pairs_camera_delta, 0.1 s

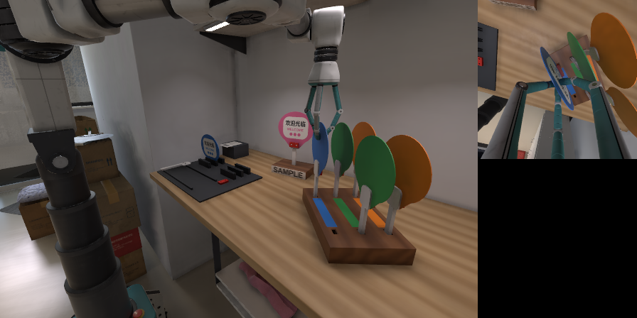R 238 -69 657, 2 95 30, 47 26 -84, 0, tips 0 -1 199, 7 5 198, -5 5 199. Base. Camera 1209, -4 -95 -31

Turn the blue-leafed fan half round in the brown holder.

position x=+0 y=+2 z=+1 grip=+23 thumb thumb_x=+0 thumb_y=+18 thumb_z=-8 index index_x=-20 index_y=-13 index_z=-9 middle middle_x=+23 middle_y=-15 middle_z=-12
